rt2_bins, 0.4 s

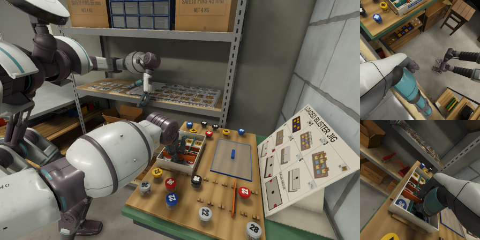R 663 -144 891, 17 7 -98, 35 93 13, 1, tips 22 49 152, 34 71 153, 8 71 154. L 383 348 984, -73 14 -67, -51 53 67, 119, tips 21 14 152, 30 -130 154, 6 -130 154. Base. Camera 645 -735 1352, 3 90 -44, 100 -2 4

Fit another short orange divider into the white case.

0 133 128 136 123 135 128 242 128 125 128 128 130 128 128 130 128 128 128 128 128 128 128 0 128 128 128 128 128 128 128 128 128 128 128 128
